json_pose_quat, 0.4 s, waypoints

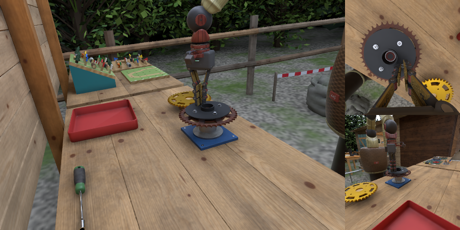R 704 73 126, 1 0 -100, 92 -40 1, 6. Base. Camera 711 877 435, 12 -90 -41, -99 -9 -8
{"arm": {"position": [0.704, 0.073, 0.126], "rotation": [0.001, 0.835, 0.550, 0.004], "gripper": 0.006}, "base": [0.000, 0.000, 0.000]}

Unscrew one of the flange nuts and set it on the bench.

{"arm": {"position": [0.706, 0.072, 0.123], "rotation": [-0.001, 0.680, 0.733, 0.002], "gripper": 0.000}}
